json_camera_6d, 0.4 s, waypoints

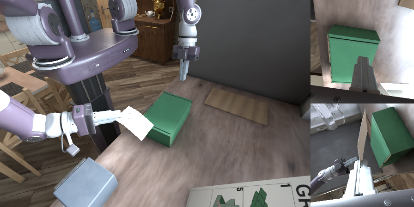R -126 39 472, 93 -13 35, -16 71 69, 0. L 117 -112 604, -3 90 44, 86 25 -45, 0. Base. Camera 497, -2 -75 -66
{"right": {"position": [-0.126, 0.039, 0.472], "rotation": [0.332, 0.695, -0.638, -0.159, 0.707, 0.689], "gripper": 0.000}, "left": {"position": [0.117, -0.112, 0.604], "rotation": [0.510, -0.366, 0.778, 0.859, 0.249, -0.446], "gripper": 0.000}, "base": [0.000, 0.000, 0.000]}

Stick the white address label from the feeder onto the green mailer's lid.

{"right": {"position": [-0.043, -0.003, 0.513], "rotation": [0.320, 0.738, -0.594, -0.221, 0.668, 0.711], "gripper": 0.000}, "left": {"position": [0.118, -0.112, 0.604], "rotation": [0.510, -0.365, 0.779, 0.859, 0.250, -0.446], "gripper": 0.000}, "base": [0.000, 0.000, 0.000]}
